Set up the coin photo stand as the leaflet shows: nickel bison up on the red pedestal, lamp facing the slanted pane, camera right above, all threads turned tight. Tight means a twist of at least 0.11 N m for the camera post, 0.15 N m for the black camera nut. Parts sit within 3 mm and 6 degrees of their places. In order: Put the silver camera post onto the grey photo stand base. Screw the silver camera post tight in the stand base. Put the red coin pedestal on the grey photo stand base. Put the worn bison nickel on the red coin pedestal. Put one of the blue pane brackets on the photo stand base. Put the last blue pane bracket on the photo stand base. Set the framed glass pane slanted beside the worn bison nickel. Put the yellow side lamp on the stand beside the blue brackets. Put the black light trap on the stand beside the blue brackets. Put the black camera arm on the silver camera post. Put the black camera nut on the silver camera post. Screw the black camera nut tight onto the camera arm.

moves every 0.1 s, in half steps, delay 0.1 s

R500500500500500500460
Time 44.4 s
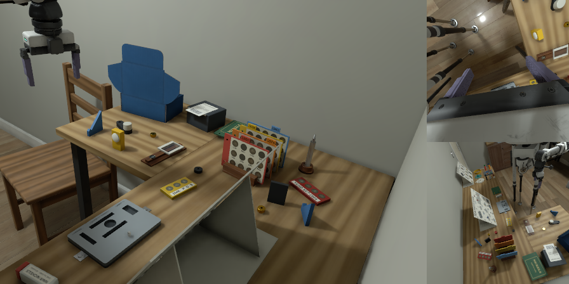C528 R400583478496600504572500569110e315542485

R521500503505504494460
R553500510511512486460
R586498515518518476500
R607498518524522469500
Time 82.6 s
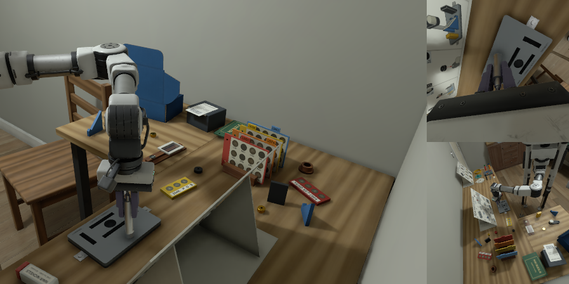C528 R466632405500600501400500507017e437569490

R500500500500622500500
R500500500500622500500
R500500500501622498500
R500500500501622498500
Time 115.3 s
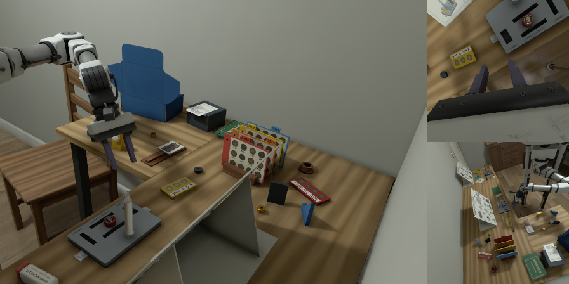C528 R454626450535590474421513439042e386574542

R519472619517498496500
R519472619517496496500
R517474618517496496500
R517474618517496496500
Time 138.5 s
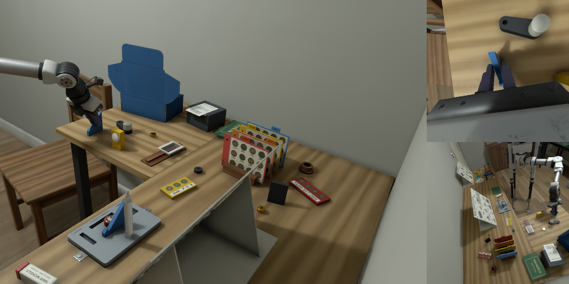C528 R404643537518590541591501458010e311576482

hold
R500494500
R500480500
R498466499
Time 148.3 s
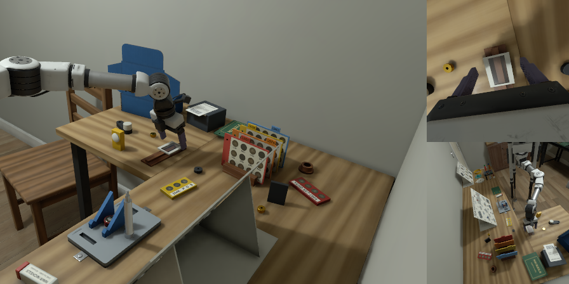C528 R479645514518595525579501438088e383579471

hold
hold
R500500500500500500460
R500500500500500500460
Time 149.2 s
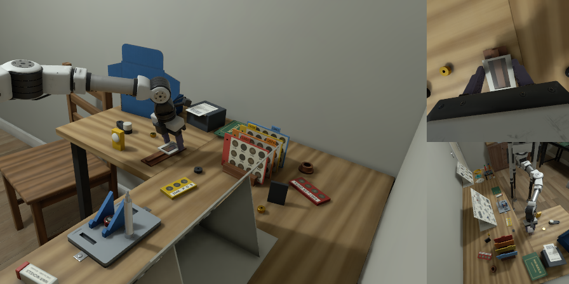C528 R479647515518595525579501438057e384581470

R500458500
R500456500
R501470498
hold
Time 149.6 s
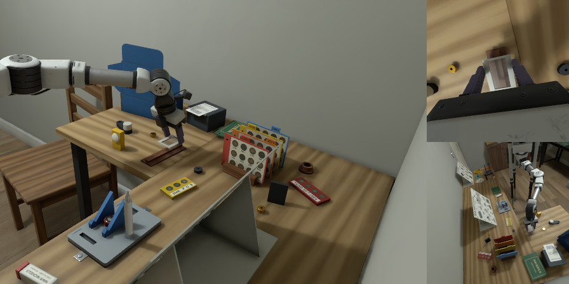C528 R479639515518595525579501438057e383576470

hold
hold
R494476482503512503500
R488454461509528505500
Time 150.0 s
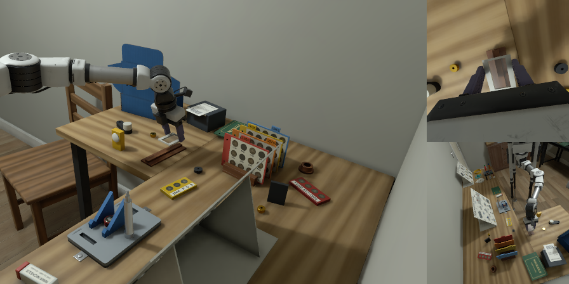C528 R479638515518595525579501438057e383576470

R484448439519548503500
R481460424527564499500
R479468411534574494500
R479470404536578491500
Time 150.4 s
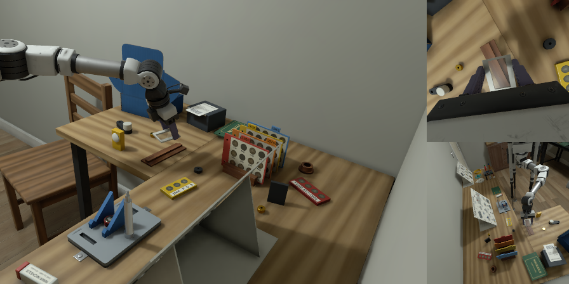C528 R476628501528591532550514415057e367567478

R478472400537580497500
R477474397536578504500
R475478397535576511500
R473478396535574517500
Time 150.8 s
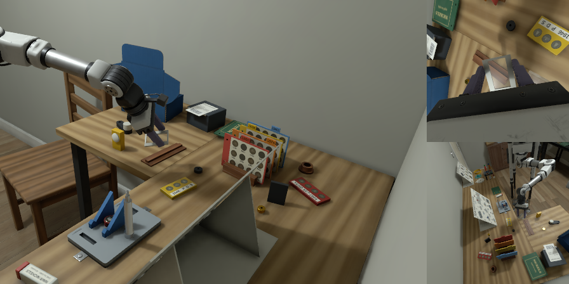C528 R472623483546582533504535407057e357561480

R473478396534574521500
R472480397533572523500
R472484397533572523500e505476491
R470488396533572523500e510492495
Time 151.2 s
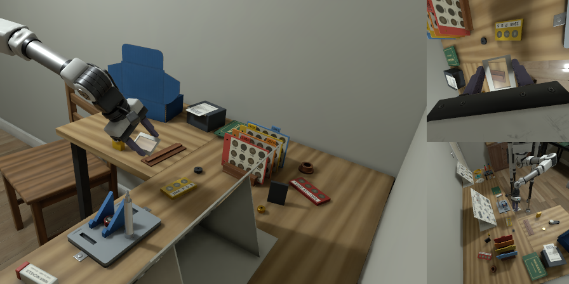C528 R466619461551582528453553430057e355550478

R469496398535570527500e525506495
R468500399537566534500e544494485
R468510399538562542500e570496476
R465518402542560549500e595500462
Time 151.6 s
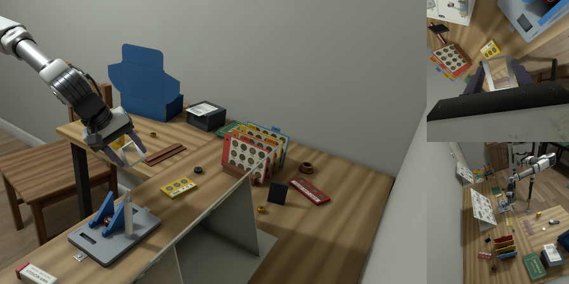C528 R460617440546585524417551477057e360549477

R464528406544560550500e608512453
R466536411544560550500e607502442
R472548421536560541500
R479556438527558530500
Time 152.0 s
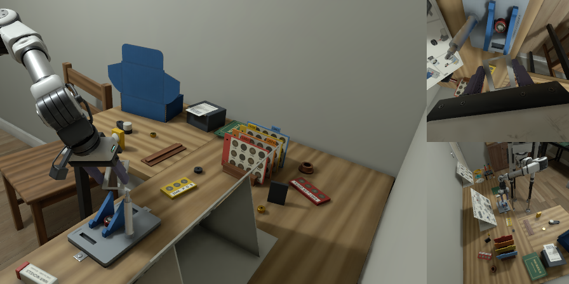C528 R452623420527590534406517529057e380550467

R487558463513540519500
R495552485
R500534497
R501514498
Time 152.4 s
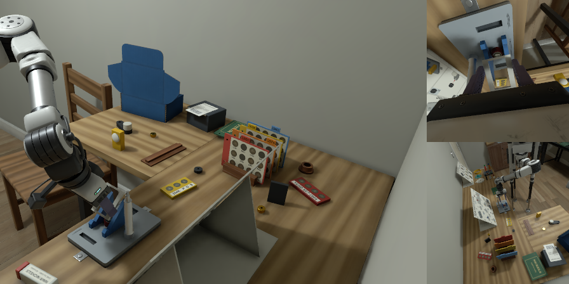C528 R449634411524589538417498555057e390553461

R500502500
hold
hold
hold
hold
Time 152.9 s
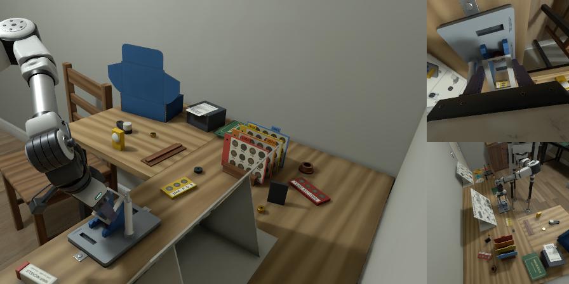C528 R450636411524589538417499555057e391554461

R500498500
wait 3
R502506501
R502514504
R502520504
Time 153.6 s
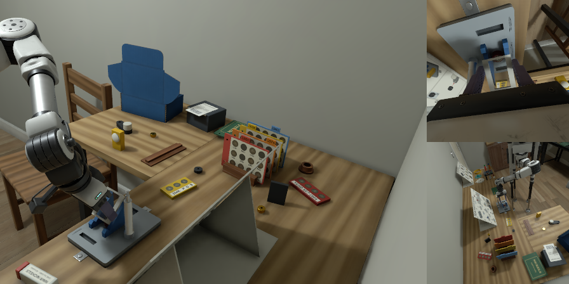C528 R450636411524589538417499555057e391554461

R502518501
R501512498
R500508500
hold
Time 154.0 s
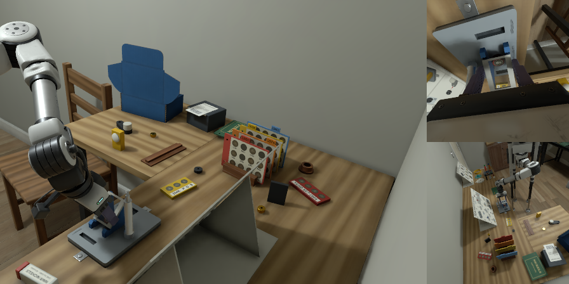C528 R450640412524589538417499555057e391556461

hold
R499502502500500500510
R499502502500500500509
hold
R502502501
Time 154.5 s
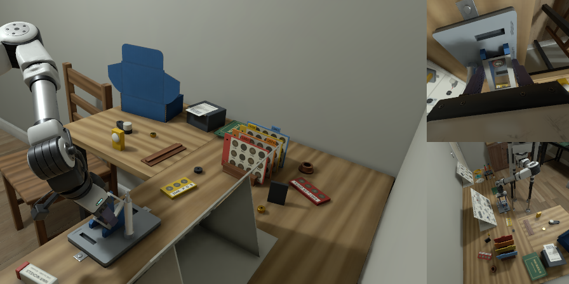C528 R450640411524589538417499555058e391556461

hold
hold
hold
hold
R491470495
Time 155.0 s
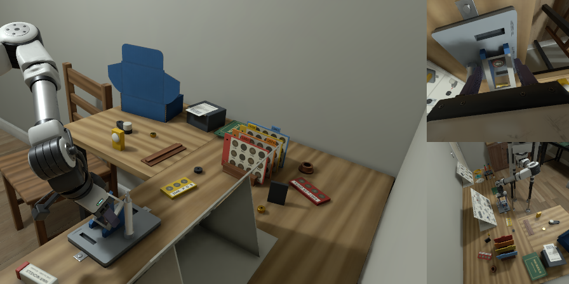C528 R450640412524589538417499555066e391556461

R481444497498502499506
R477440533492504494500
R479456577485508484500
R482470605481512476500e340504587
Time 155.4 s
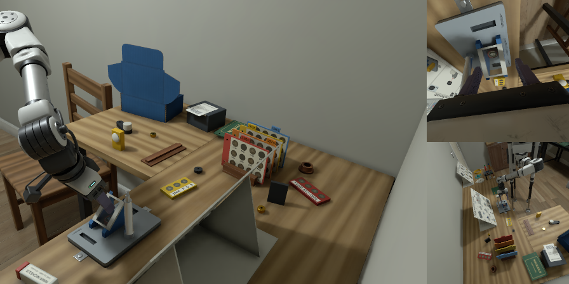C528 R446630418530590532419507558072e377550469

R484476612484512473500e327516576
R485480613494508476500e345516552
R482482616501502483500
R481486618506498492500
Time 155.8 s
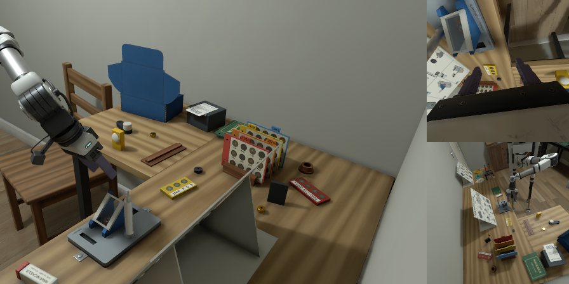C528 R442625442546585524425523561072e345552480

R479486621510494501500
R477488620509490508500
R477488620508488512500e460486495
R474488620505488522500e473512504
